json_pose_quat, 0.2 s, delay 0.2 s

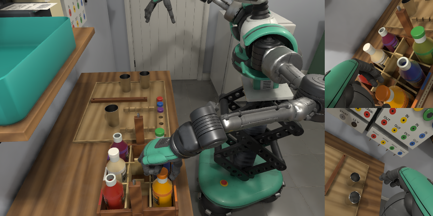R 484 -4 371, 0 0 -100, 100 0 0, 96, tips 15 -12 123, 21 106 124, 4 106 125, -13 107 122, -28 104 102. L 363 659 174, -2 1 -100, -96 28 2, 41, tips 15 -19 124, 24 -75 125, 6 -75 125, -10 -40 66, -21 -39 60. Base. Camera 299 1026 641, 14 -80 -58, -99 -17 0
{"right": {"position": [0.484, -0.004, 0.371], "rotation": [0.001, -0.707, -0.707, 0.001], "gripper": 0.096, "thumb": [0.015, -0.012, 0.123], "index": [0.021, 0.106, 0.124], "middle": [0.004, 0.106, 0.125], "ring": [-0.013, 0.107, 0.122], "little": [-0.028, 0.104, 0.102]}, "left": {"position": [0.363, 0.659, 0.174], "rotation": [0.006, 0.599, -0.801, -0.007], "gripper": 0.041, "thumb": [0.015, -0.019, 0.124], "index": [0.024, -0.075, 0.125], "middle": [0.006, -0.075, 0.125], "ring": [-0.010, -0.040, 0.066], "little": [-0.021, -0.039, 0.060]}, "base": [0.000, 0.000, 0.000]}

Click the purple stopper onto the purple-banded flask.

{"left": {"position": [0.363, 0.653, 0.189], "index": [0.024, -0.074, 0.125]}}
